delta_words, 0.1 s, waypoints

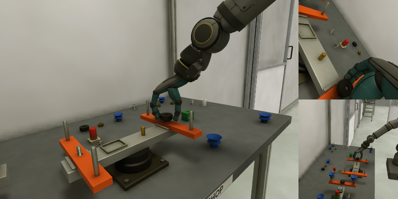R 37 151 432, 1 100 0, -85 1 53, 38, tips 13 14 104, 18 65 106, 4 64 105. Base. Camera 247, -1 23 97, 100 6 0

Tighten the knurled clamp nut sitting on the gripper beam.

R left 1 up 1 ccw 21 open 1t500500500i501500500m500500500 B500500500
